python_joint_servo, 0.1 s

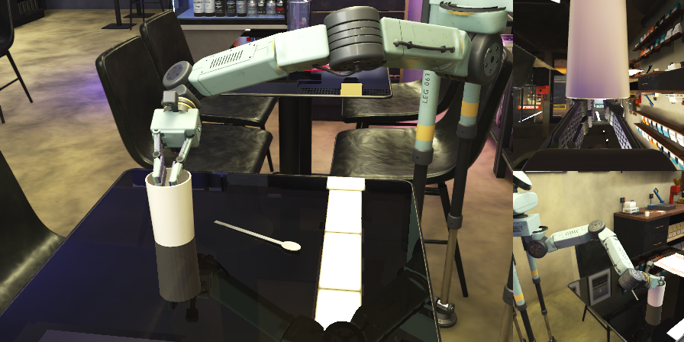R joints 2 106 114 81 -54 -104 60, 859 -229 128, 70 59 -42, -64 77 0, 13. Torso joints 584. Camera 1385 518 556, -64 -64 -42, -70 72 -3
arm.servo_j([0.043, 1.857, 1.988, 1.412, -0.943, -1.810, 1.054])
arm.gripper.move(0.013)
torso.move(0.584)

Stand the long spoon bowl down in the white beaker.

arm.servo_j([0.038, 1.883, 1.960, 1.431, -0.958, -1.832, 1.062])
